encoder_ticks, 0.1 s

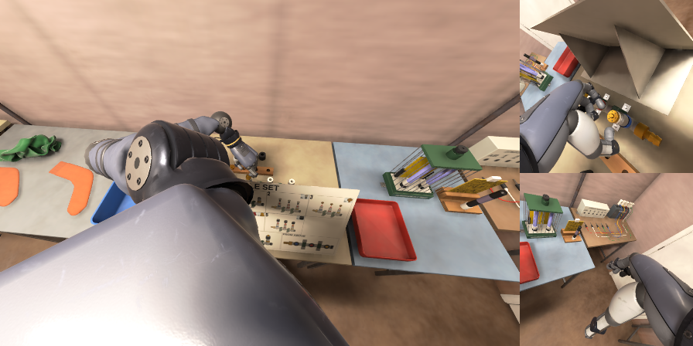R joints -2 119 21 113 104 -62 35, 476 -354 537, 0 0 -100, 100 0 0, 96, tips 15 -12 123, 21 106 124, 4 106 125, -13 107 122, -28 104 102. L joints -49 49 34 115 94 -73 -81, 248 400 137, 0 0 -100, -33 94 0, 20, tips 16 -22 107, 17 -71 108, 6 -44 74, -10 -40 66, -21 -39 59. Torso joints 887. Base. Head 57 58. Camera 88 57 734, 29 44 -85, 83 -55 0
2022,3405,2282,3334,3229,1347,2441,96,15,-12,123,21,106,124,4,106,125,-13,107,122,-28,104,102,1490,2600,2432,3351,3113,1223,1130,20,16,-22,107,17,-71,108,6,-44,74,-10,-40,66,-21,-39,59,887,0,0,2048,2691,2709

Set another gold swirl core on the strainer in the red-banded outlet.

2021,3405,2282,3336,3227,1348,2443,96,15,-12,123,21,106,124,4,106,125,-13,107,122,-28,104,102,1481,2573,2511,3300,3142,1129,1047,20,16,-22,107,17,-71,108,6,-44,74,-10,-40,66,-21,-39,59,888,0,0,2048,2691,2708
